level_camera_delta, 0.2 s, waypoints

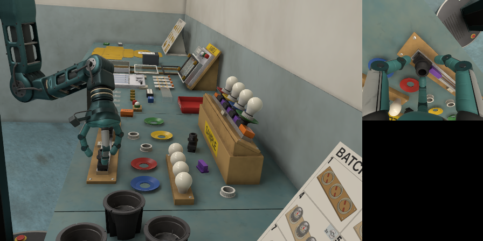R -191 457 929, -1 100 -1, -34 0 94, 58, tips 0 -38 152, 33 19 153, -32 19 152. Base. Camera 1318, 2 34 94, 100 -7 0

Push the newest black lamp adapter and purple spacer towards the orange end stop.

R494514502501500500501t500500500i501500500m499500500 B500500500
